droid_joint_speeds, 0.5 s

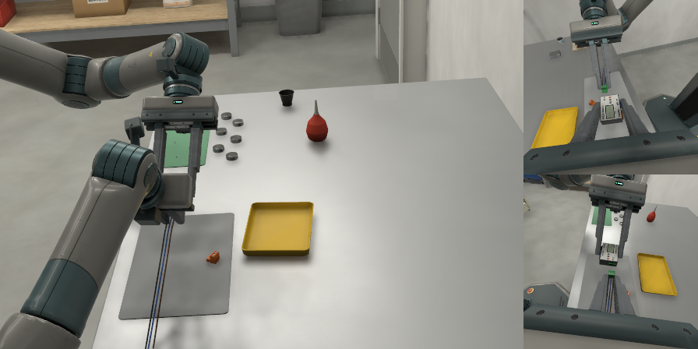R joints 35 35 -37 123 -111 77 -16, 532 -50 93, 18 69 -70, 97 -25 1, 14. L joints 46 32 -45 103 -85 80 -49, 539 28 101, -18 -74 -64, -97 24 0, 47. Torso joints 741. Camera 578 -1214 767, 8 88 -47, 99 -13 -7

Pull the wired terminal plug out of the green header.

[0.05, -0.04, -0.10, -0.05, -0.09, 0.10, 0.04, 1.00, 0.06, -0.12, 0.02, -0.26, -0.21, -0.14, 0.13, 0.71, 0.001]
